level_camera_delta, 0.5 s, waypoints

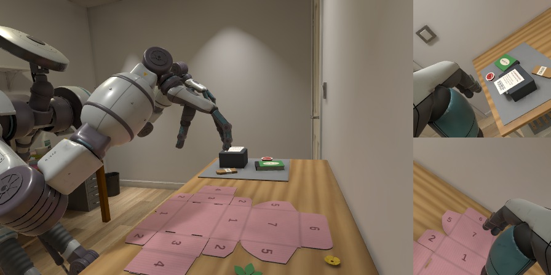R -19 131 727, 0 100 0, 95 0 -32, 119, tips 21 -14 152, 30 130 154, 6 130 155. L -43 65 1411, 0 100 0, -94 0 33, 119, tips 21 13 152, 30 -130 154, 6 -130 154. Base. Camera 351, -1 16 99, 100 6 0

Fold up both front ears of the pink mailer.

R500500500 L531585326491567503500 B500500500
